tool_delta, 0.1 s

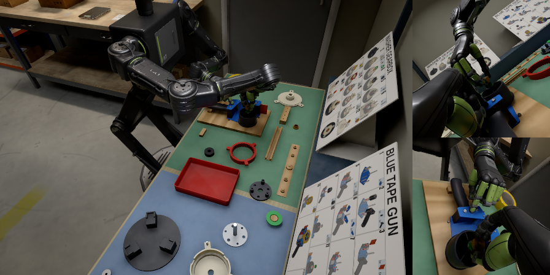R 122 693 874, -1 100 0, -37 0 93, 21, tips 14 28 125, 24 63 125, 7 64 126, -10 40 66, -21 39 60. L 58 720 937, 50 75 -43, -59 66 47, 0, tips 21 -44 80, 17 -48 125, 6 -44 74, -10 -40 66, -22 -38 60. Base. Camera 799, -5 70 71, 100 7 0

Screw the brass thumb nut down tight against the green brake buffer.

R500499500500500500499t500498500i500497500m499500500r500500500l500500499 L499505506498499500500t501500501i501507498m500500500r500500501l500500501 B500500500
